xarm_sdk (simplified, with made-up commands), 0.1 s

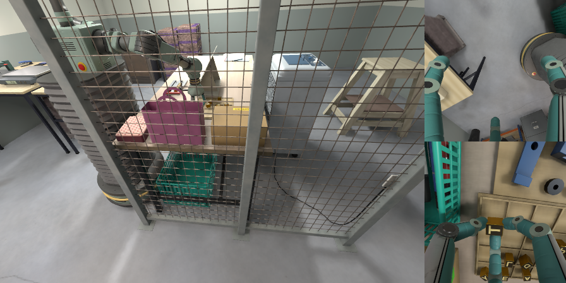R 38 -631 63, 0 0 -100, 95 -32 0, 21, tips 0 -22 146, 17 10 145, -12 7 143. L 467 414 270, 0 0 -100, 0 -100 0, 142, tips 0 82 147, 71 -41 147, -71 -41 147. Base. Camera -905 -906 579, 76 16 -63, 17 -98 -5
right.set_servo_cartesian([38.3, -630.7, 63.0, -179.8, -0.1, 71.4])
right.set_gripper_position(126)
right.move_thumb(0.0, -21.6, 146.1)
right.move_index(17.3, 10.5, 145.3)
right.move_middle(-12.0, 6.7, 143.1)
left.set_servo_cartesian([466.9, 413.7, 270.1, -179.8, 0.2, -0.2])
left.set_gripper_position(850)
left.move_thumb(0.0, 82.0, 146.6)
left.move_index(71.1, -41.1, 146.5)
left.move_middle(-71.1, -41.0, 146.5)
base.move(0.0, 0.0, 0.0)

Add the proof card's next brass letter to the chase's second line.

right.set_servo_cartesian([78.0, -599.0, 72.2, -179.7, -0.1, 79.5])
right.set_gripper_position(35)
right.move_thumb(0.0, -5.1, 138.1)
right.move_index(3.8, -6.0, 135.3)
right.move_middle(-4.9, 1.2, 139.1)
left.set_servo_cartesian([467.3, 413.6, 269.7, -179.8, 0.2, -0.1])
